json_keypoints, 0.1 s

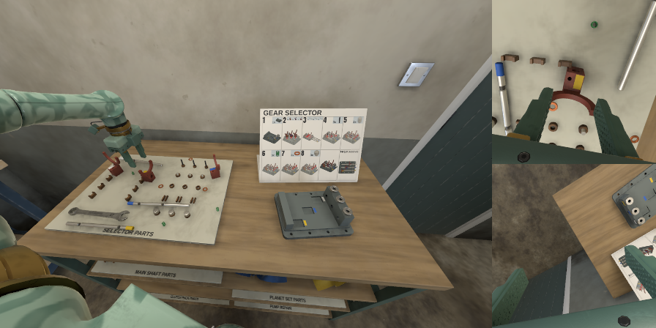R 516 -368 481, 0 0 -100, 0 100 0, 110. L 436 594 123, 0 0 -100, 99 16 0, 48. Base. Camera 135 30 528, 70 27 -66, 36 -93 0
{"right": {"points": [516.3, -368.2, 600.8, 515.9, -433.1, 480.7, 515.9, -303.1, 480.9]}, "left": {"points": [435.6, 594.4, 243.1, 469.0, 599.3, 123.1, 402.3, 588.6, 123.1]}, "base": [0.0, 0.0, 0.000]}

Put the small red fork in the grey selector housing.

{"right": {"points": [516.5, -368.0, 600.7, 516.1, -432.9, 480.7, 516.1, -302.9, 480.8]}, "left": {"points": [435.3, 593.7, 227.1, 468.7, 598.6, 107.1, 402.0, 587.9, 107.1]}}
